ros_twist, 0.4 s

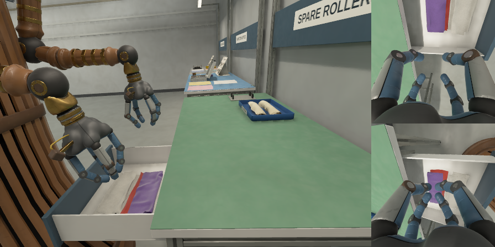R 385 -146 872, 31 8 -95, -69 71 -16, 20, tips 0 -19 179, 20 0 178, 0 20 178, -19 0 178. L 412 192 914, 13 2 -99, -69 -71 -11, 71, tips 0 45 179, 45 0 179, 0 -45 179, -45 0 179. Base. Camera 660 -610 1186, -9 93 -34, 100 7 -7

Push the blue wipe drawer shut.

right_twist: {linear: {x: -0.085, y: -0.031, z: -0.004}, angular: {x: 0.20, y: -0.45, z: -0.01}}
right_gripper: {position: 0.004}
right_thumb: {thumb_x: 0.000, thumb_y: 0.017, thumb_z: -0.009}
right_index: {index_x: -0.022, index_y: 0.000, index_z: -0.013}
right_middle: {middle_x: 0.000, middle_y: -0.020, middle_z: -0.011}
right_ring: {ring_x: 0.022, ring_y: 0.000, ring_z: -0.011}
left_twist: {linear: {x: -0.022, y: 0.096, z: 0.045}, angular: {x: -0.04, y: -0.16, z: -0.02}}
left_gripper: {position: 0.082}
left_thumb: {thumb_x: 0.000, thumb_y: 0.011, thumb_z: 0.000}
left_index: {index_x: 0.010, index_y: 0.000, index_z: 0.000}
left_middle: {middle_x: 0.000, middle_y: -0.010, middle_z: 0.000}
left_ring: {ring_x: -0.013, ring_y: 0.000, ring_z: 0.000}
cmd_vel: {linear: {x: 0.000, y: 0.000}, angular: {z: 0.000}}
